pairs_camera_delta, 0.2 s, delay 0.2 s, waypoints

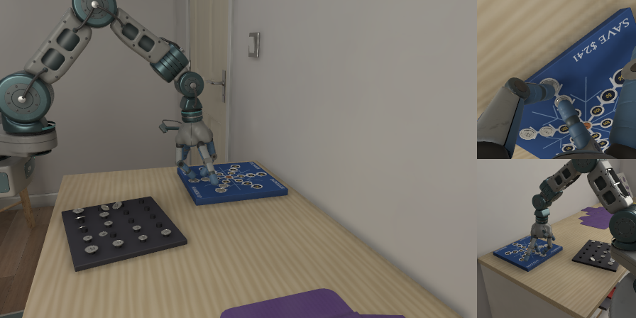R -121 40 1078, 6 94 34, 88 -21 42, 13, tips 0 -16 157, 124 0 139, 0 16 157, -124 0 138. Base. Camera 403, 3 -96 -29

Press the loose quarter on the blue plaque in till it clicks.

position x=-4 y=+14 z=+3 rotation rx=+0.1 ry=+0.0 rz=-0.1 thumb thumb_x=+0 thumb_y=+0 thumb_z=+0 index index_x=+0 index_y=+0 index_z=+0 middle middle_x=+0 middle_y=+0 middle_z=+0 ring ring_x=+0 ring_y=+0 ring_z=+0 | base forward=+0 left=+0 turn_left=+0.0
